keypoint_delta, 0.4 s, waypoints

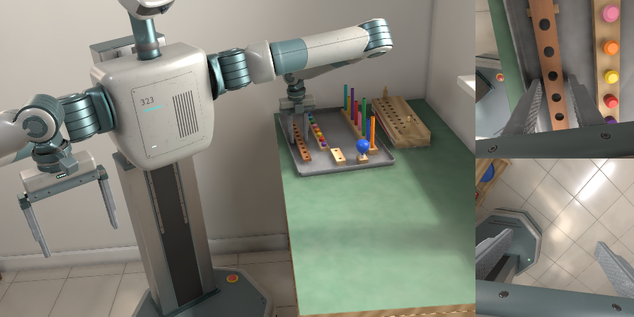R -382 545 751, 0 100 0, -85 0 -53, 128. L 141 809 1603, 0 100 0, 100 0 6, 42. Base. Camera 833, -6 48 88, 99 12 0

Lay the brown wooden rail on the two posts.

R500500500500500500500500500 L500496500459499498541499503 B500500500
